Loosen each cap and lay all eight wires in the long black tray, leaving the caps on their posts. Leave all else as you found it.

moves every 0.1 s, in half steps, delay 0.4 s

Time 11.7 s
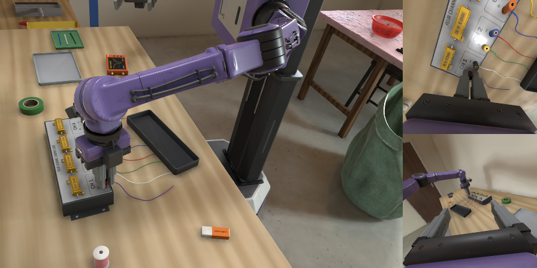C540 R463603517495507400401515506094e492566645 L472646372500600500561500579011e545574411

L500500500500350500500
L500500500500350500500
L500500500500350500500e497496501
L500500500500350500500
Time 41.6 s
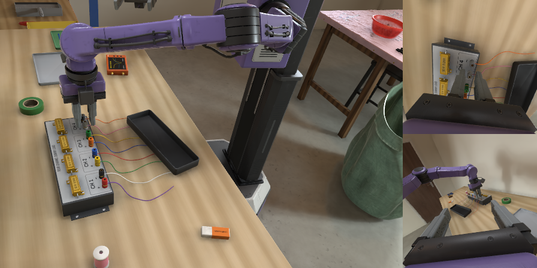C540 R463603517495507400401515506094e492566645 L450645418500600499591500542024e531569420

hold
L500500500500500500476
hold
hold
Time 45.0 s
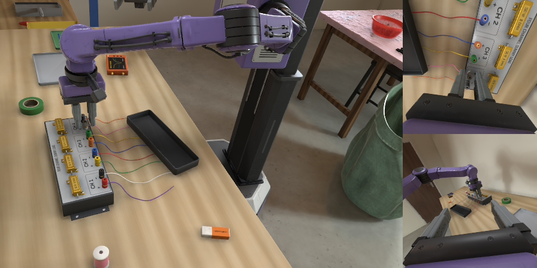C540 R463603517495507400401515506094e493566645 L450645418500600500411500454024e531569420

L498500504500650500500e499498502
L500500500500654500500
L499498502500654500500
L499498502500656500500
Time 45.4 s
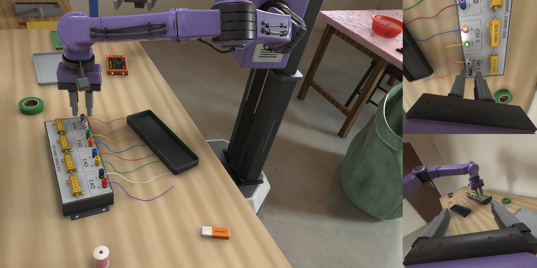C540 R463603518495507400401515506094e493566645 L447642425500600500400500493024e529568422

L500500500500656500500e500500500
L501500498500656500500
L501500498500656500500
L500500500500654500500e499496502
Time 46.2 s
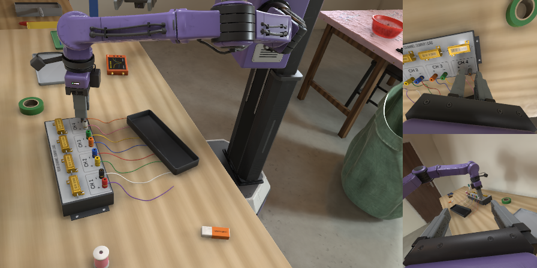C540 R463603517495507400401515506094e492566645 L447642425500600500501500600024e529568422

L500524500500594500500e492496508
L500522500501556498500
hold
hold
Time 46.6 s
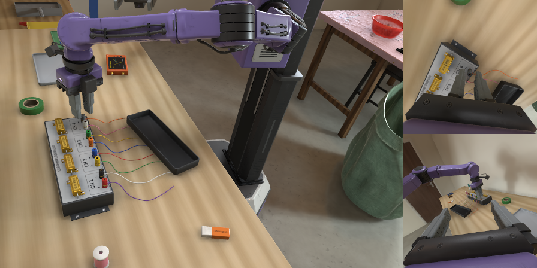C540 R463603517495507400401515506094e492566645 L447642425500600500574500567024e529568422

hold
hold
hold
L500500500499500502476
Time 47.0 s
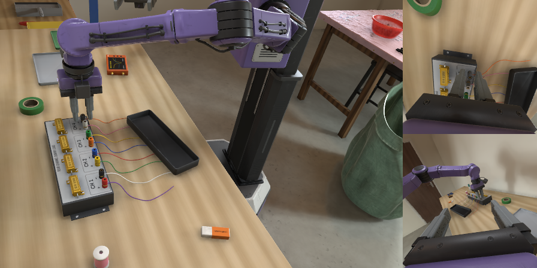C540 R463603517495507400401515506094e492566645 L447646425500600500592500540024e528568424

hold
hold
hold
L500500500500476500500
L500500500500432500500
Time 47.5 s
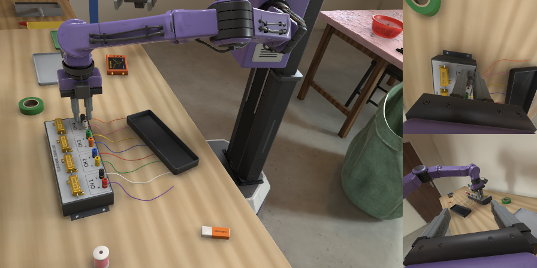C540 R463603517495507400401515506094e492566645 L447646425500600500592500540011e528568424

L500500500500392500500e501496503
L500500500500366500500
L500500500500356500500
L500500500500352500500
L500500500500350500500
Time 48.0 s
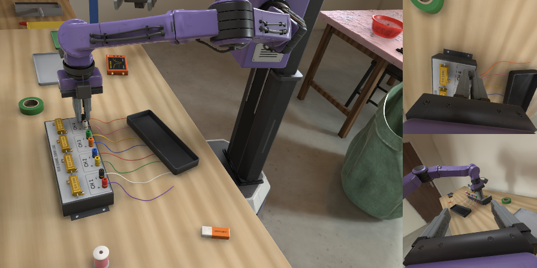C540 R463603517495507400401515506094e492566645 L447646425500600500587500549011e528568423

L500500500500350500500e500500500
L500500500500350500500
L500500500500350500500e498494504
L500500500500350500500
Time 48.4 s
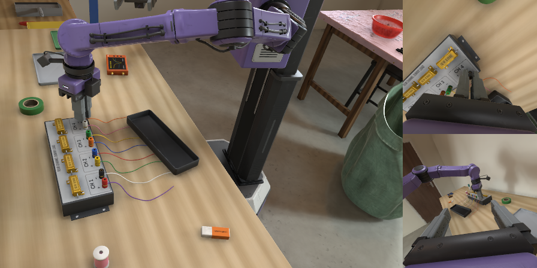C540 R463603517495507400401515506094e492566645 L447646425500600500522500597011e528568423

L500498500500350500500
L500500500500350500500
L500500500500350500500
L500500500500350500500e499498502
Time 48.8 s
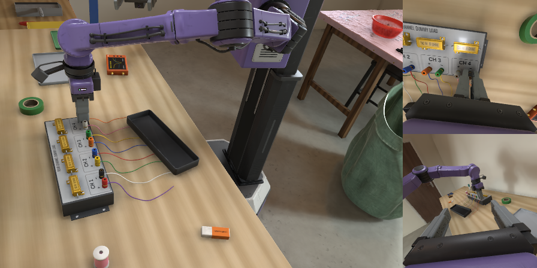C540 R463603517495507400401515506094e492566645 L447646425500600500445500584011e528568424

L500500500500350500500
L500500500500374500513
L500500500500416500500
hold
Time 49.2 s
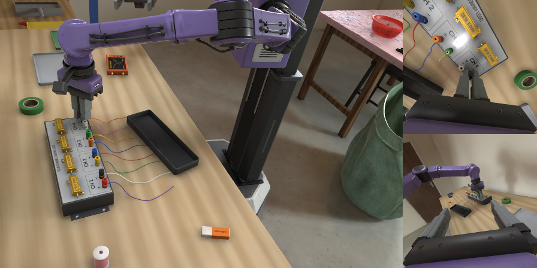C540 R463603517495507400401515506094e492566645 L447646425500600500404500528011e528568423

hold
hold
hold
hold
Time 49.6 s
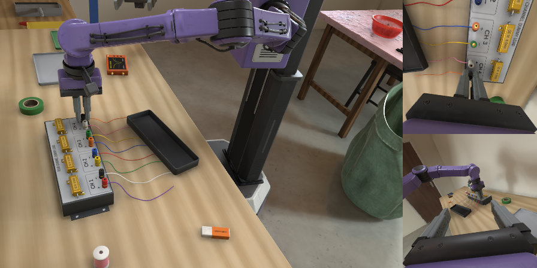C540 R463603517495507400401515506094e492566645 L447645425500600500408500460011e528568424

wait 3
L503478503500516500500
L507460503500538500494e515490491
L507458503500576500500e515490491
L505472502500610500500e510496493
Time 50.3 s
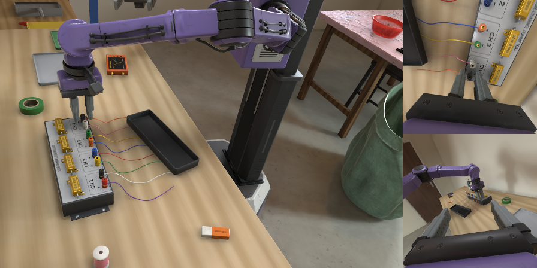C540 R463603517495507400401515506094e493566645 L447646425500600500411500454024e528568424

L502488501500636500500e503496499
L499498502500648500500
L500500500500652500500
L502500501497646501500
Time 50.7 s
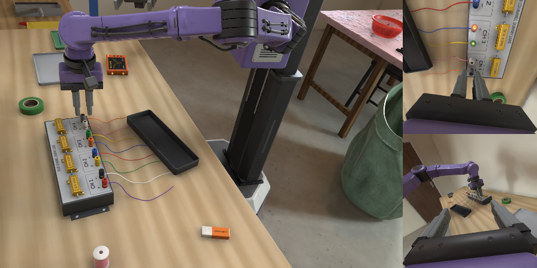C540 R463603518495507400401515506094e492566645 L448641425500600500403500475018e529567423

L511504505490608509500
L521508512478564519500
L530512520474526530500e565478463
L535514524471508535500e568476465
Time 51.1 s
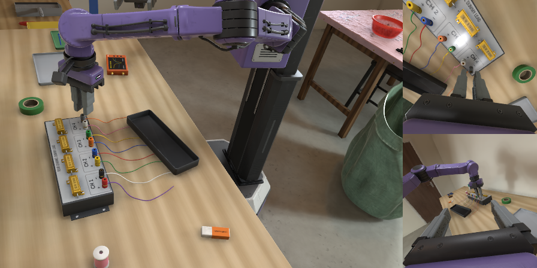C540 R463603517495507400401515506094e492566645 L448640425500600500414500550018e530566422

L534520526471502540500
L530528522471500540500
L518538513471500540500
L507544503473500536500
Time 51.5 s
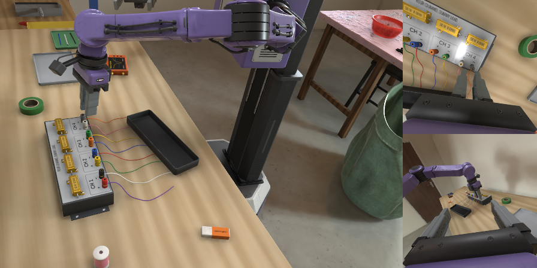C540 R463603517495507400401515506094e492566645 L451641427489599490438501578018e535565419

L497544497482500527500
L493542495
L492530494
L495518496498500504500
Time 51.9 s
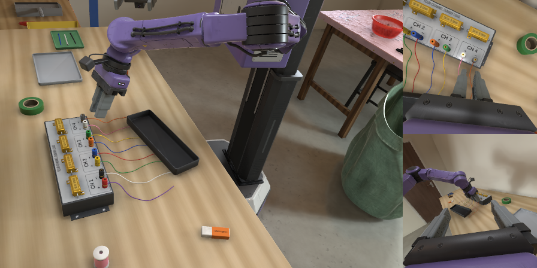C540 R463603517495507400401515506094e492566645 L455646429469592475438501578018e544563415

hold
hold
L502500501
hold
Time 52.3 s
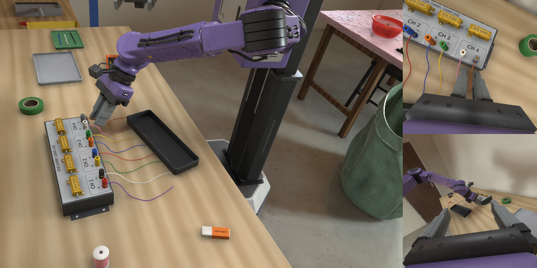C540 R463603517495507400401515506094e492566645 L454652429461587469438500578018e543566414

L500500500500500500497
L500500500500500500496
hold
L500500500500500500497
hold
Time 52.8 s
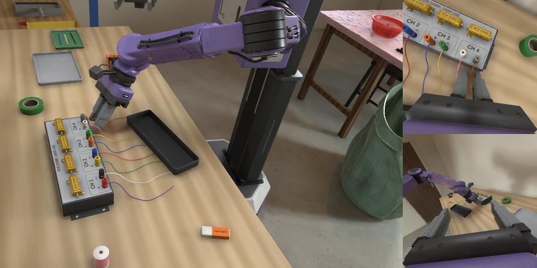C540 R463603517495507400401515506094e492566645 L454652429460586469438500578018e543566414

L500500500500500500497
hold
L500500500500500500497
hold
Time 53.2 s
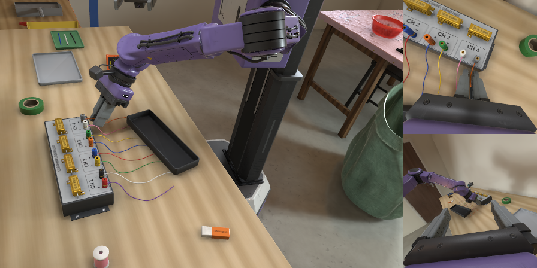C540 R463603517495507400401515506094e492566645 L454652429460586469438500578011e543566414

hold
L504500502
L515498506
L526494511e514488498
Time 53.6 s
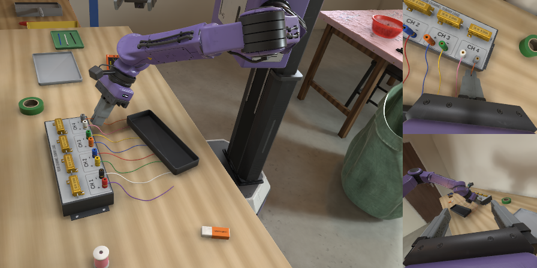C540 R463603517495507400401515506094e492566645 L454652429460586469438500578001e543566414

L527474512
L522450510
L515434506e531482494
L509432504e530492491
L505450502e521500492
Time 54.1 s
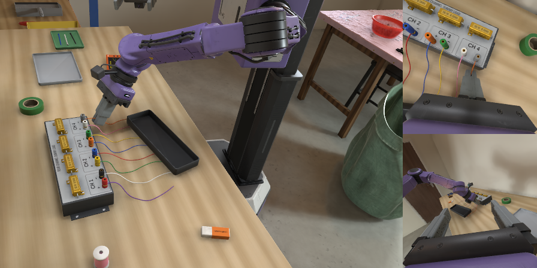C540 R463603517495507400401515506094e492566645 L456652429460586469438500578001e544566413

hold
hold
hold
hold
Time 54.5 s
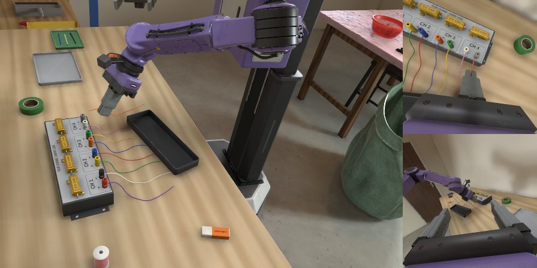C540 R463603518495507400401515506094e492566645 L459644431460586469438499578001e549563412

L517498492499484502500
L536498483499470506500
L552498477500456509500
L560498474500450511500e531518483
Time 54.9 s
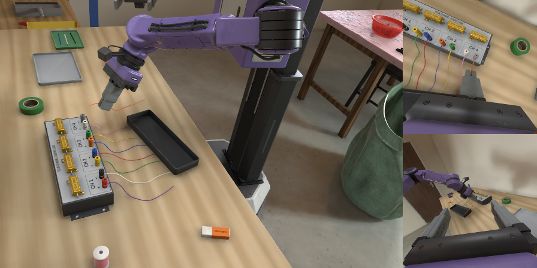C540 R463603517495507400401515506094e492566645 L459640431460586469438500578001e550563412

L562498473500448511500e531520483
L563500471500448511500
L562500473500448511500
L562500473500448511500e528522486
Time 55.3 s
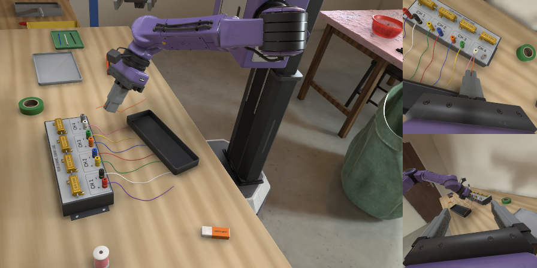C540 R463603517495507400401515506094e492566645 L465640428464585462424497565001e554564410

L564498474500448511500e527522488
L564500474500446509500e528524486
L564500474500446509500e526516490
L564500474500446509500e526516492
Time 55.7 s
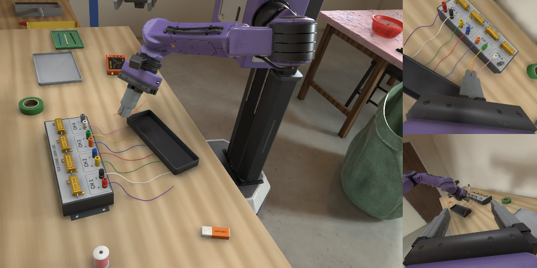C540 R463603517495507400401515506094e492566645 L474640424469583454411492545001e558566409

L563498476498448510500e529524489
L565498476498448510500e528524491
L565500476498448510500e531524490
L566500475500446511500e531516494
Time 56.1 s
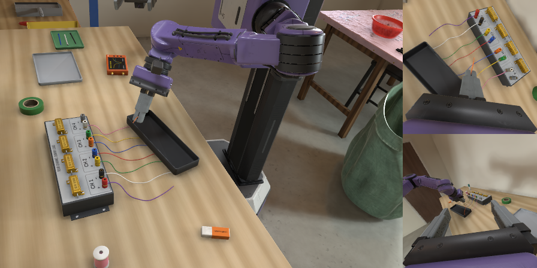C540 R463603517495507400401515506094e492566645 L484640420479582447403487519001e562570406

L565502476500448511500e534524493
L563506477500450509500e534528493
L555524480499460506500
L541544486500472504500
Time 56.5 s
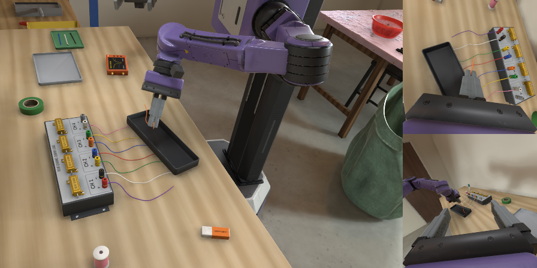C540 R463603517495507400401515506094e492566645 L495640416491581442403480488001e568574405

L526556490
L513556495
L505540498
hold
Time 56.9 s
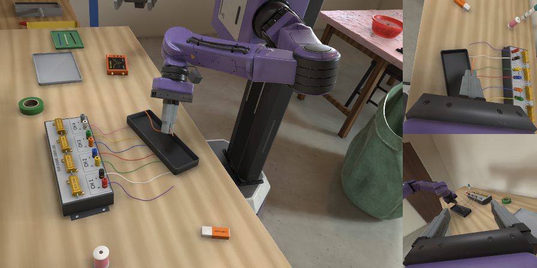C540 R463603517495507400401515506094e492566645 L504643413501581441409476466001e573579404

hold
hold
hold
L500500500500500500517
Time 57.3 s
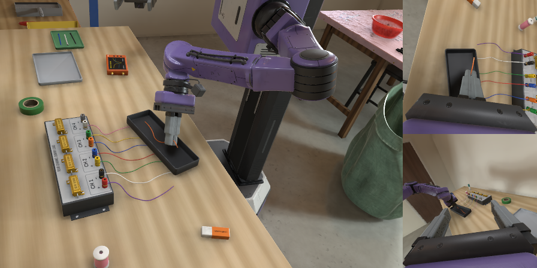C540 R463603517495507400401515506094e492566645 L505650412502580441410476463001e573581404

hold
hold
hold
hold
hold
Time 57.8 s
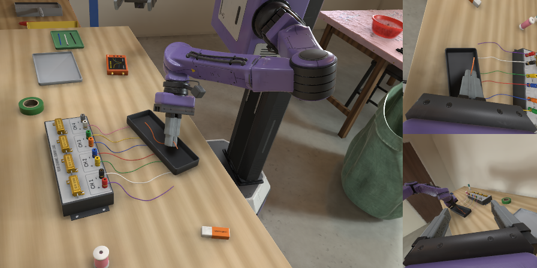C540 R463603517495507400401515506094e492566645 L505650412502581441410476463009e573581404

hold
hold
hold
hold
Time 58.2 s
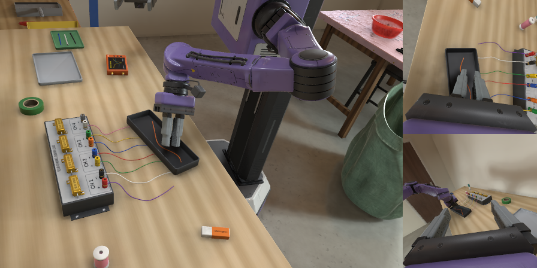C540 R463603517495507400401515506094e492566645 L505650412502580441410476463018e573581404

L500478500
L500458500500506496500
L500456500501538472500
L502470501502574446500e508494501
L502488501501604424500e504494502
L499494497502614418500e504504500
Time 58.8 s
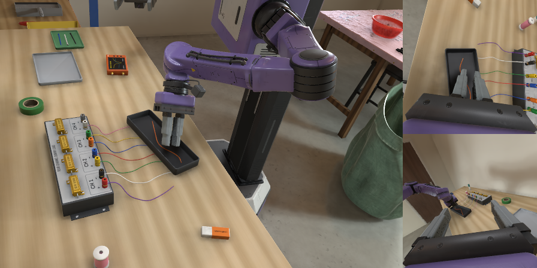C540 R463603517495507400401515506094e492566645 L505648412502580441410476464018e573580404

L488488484501600439500
L476478465504580467500
L469478447507564490500
L465486436508556501500
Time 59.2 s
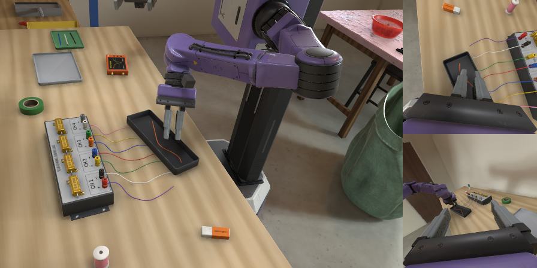C540 R463603517495507400401515506094e493566645 L505644412502581441401508507018e575579404

L462498433508554506500
L460504432508552508500
L461506430508552508500
L463506431509550509500
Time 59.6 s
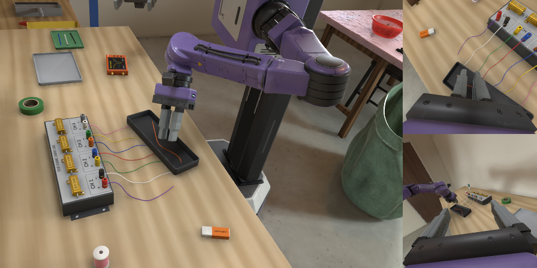C540 R463603517495507400401515506094e492566645 L501641406490583445414520546018e584586404

L463508431509550509500
L462508433509550509500
L462506433509552509500
L464506434509552509500e505502502
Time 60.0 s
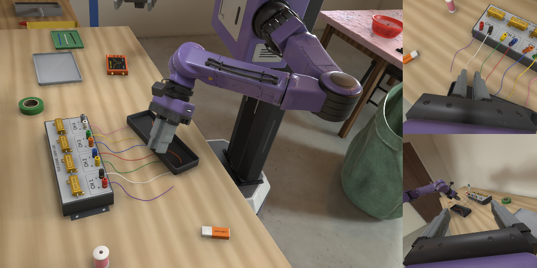C540 R463603517495507400401515506094e492566645 L496642395473585454429515569018e593594406

L463508435509552509500e495492498
L462514437509552509500e484480493
L459526449511550509500e474476490
L457536463509548509500e461464485
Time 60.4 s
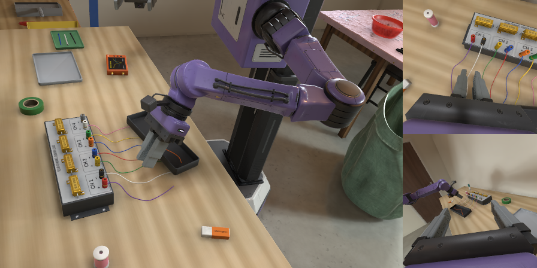C540 R463603517495507400401515506094e492566645 L490643385460586468450509586018e596598407

L461542478508536508500
L468540488504524506500
L478528495
L487516499
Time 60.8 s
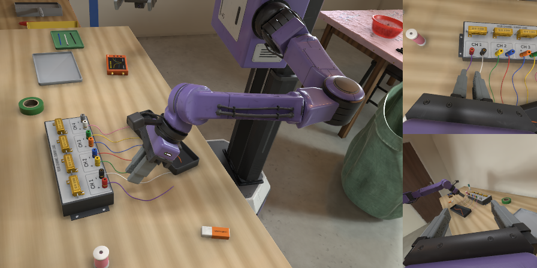C540 R463603517495507400401515506094e492566645 L484647376450585485475502597018e593594406

hold
hold
hold
hold
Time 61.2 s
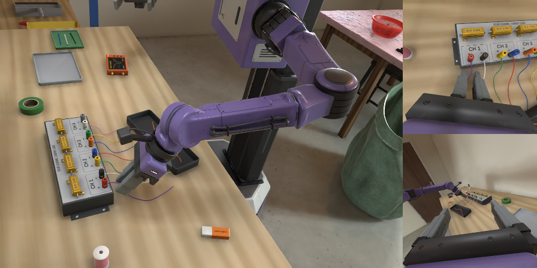C540 R463603517495507400401515506094e492566645 L480652375447584492486500599018e588590405

L500500500500500500497
L500500500500500500496
hold
L500500500500500500497
hold
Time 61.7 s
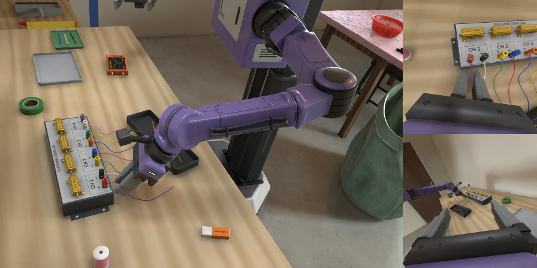C540 R463603517495507400401515506094e492566645 L480652375446584492486500599017e587590404

L500500500500500500497
hold
L500500500500500500497
hold
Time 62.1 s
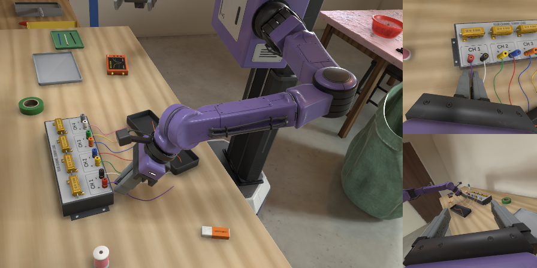C540 R463603517495507400401515506094e492566645 L480652375446584492486500599011e587590404

hold
L507500503
L522498510
L529486513
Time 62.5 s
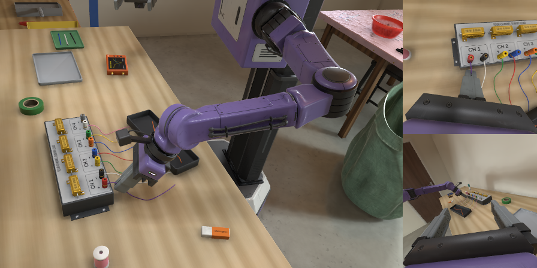C540 R463603517495507400401515506094e492566645 L480652375446584492486500599000e587590404

L527462514
L517440510
L511430505
L505438502
hold
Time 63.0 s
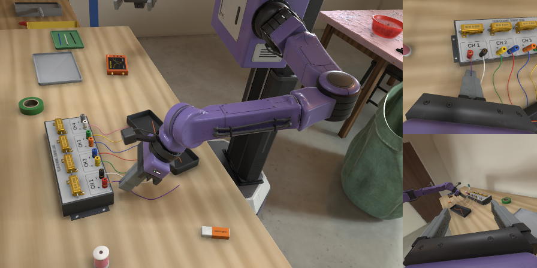C540 R463603517495507400401515506094e492566645 L483651376446584492486500599000e592593406

hold
L500494500
hold
hold
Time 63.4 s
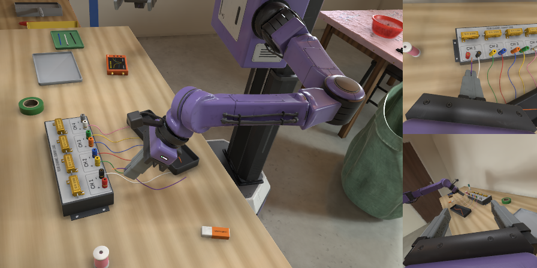C540 R463603518495507400401515506094e492566645 L484641377446584492486500599000e594595406

L502498529495514502500
L507498558489528504500e526516510
L510498581486540507500
L514500592484546506500
L513500593483548508500
